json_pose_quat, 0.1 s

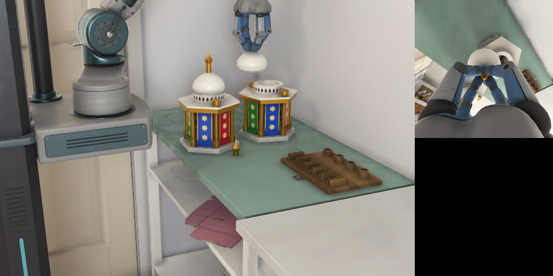R 557 206 1026, 0 0 -100, 2 -100 0, 10, tips 0 -14 157, 15 0 157, 0 15 157, -14 0 157. Base. Camera -173 -1286 1304, 34 88 -33, 93 -37 -1
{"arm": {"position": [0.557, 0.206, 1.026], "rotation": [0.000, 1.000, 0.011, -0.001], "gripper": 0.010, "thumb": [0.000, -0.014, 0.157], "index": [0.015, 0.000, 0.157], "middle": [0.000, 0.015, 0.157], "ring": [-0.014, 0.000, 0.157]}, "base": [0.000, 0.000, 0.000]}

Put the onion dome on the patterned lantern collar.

{"arm": {"position": [0.577, 0.167, 1.029], "rotation": [0.001, 1.000, 0.011, -0.001], "gripper": 0.000, "thumb": [0.000, 0.005, 0.147], "index": [-0.013, 0.000, 0.138], "middle": [0.000, -0.014, 0.139], "ring": [0.013, 0.000, 0.139]}}
